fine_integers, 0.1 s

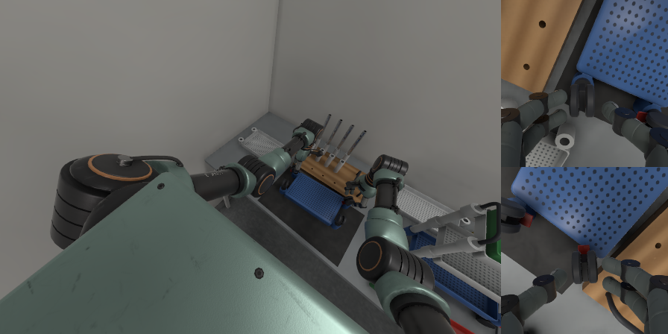R 624 -122 92, 0 1 -100, 77 64 1, 37, tips 0 -27 145, 12 26 146, -12 27 146. L 630 152 91, 0 0 -100, -94 -33 0, 37, tips 0 27 146, 12 -26 147, -12 -26 147. Base. Head 37 55. Camera 112 44 768, 45 35 -82, 61 -79 0
62368,-12190,9174,-13345,-28432,-98,3660,0,-2728,14534,1151,2616,14636,-1152,2667,14627,62992,15242,9098,25650,-18117,-45,3661,0,2734,14556,1151,-2642,14685,-1152,-2632,14670,0,0,0,6533,9600

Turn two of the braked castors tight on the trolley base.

62393,-12160,7934,-13115,-28611,-24,2811,0,-2228,14534,1151,2192,14600,-1151,2326,14627,63305,15217,7949,26033,-17549,-60,2712,0,2234,14556,1152,-2042,14685,-1151,-2132,14670,6,-9,1,6531,9601
